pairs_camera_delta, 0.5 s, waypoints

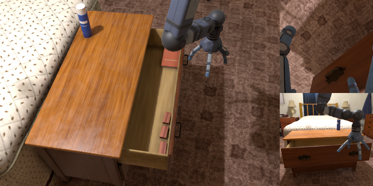R 336 -165 1358, 5 60 80, -98 -11 15, 150, tips 0 -86 147, 115 0 129, 0 86 146, -114 0 129. Base. Camera 1158, -5 -60 -80

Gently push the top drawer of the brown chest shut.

position x=-11 y=+29 z=+43 rotation rx=+0.2 ry=+0.1 rz=-0.1 grip=-1 thumb thumb_x=+0 thumb_y=+1 thumb_z=+0 index index_x=+0 index_y=+0 index_z=+0 middle middle_x=+0 middle_y=+0 middle_z=+0 ring ring_x=+0 ring_y=+0 ring_z=+0 | base forward=+0 left=+0 turn_left=+0.0
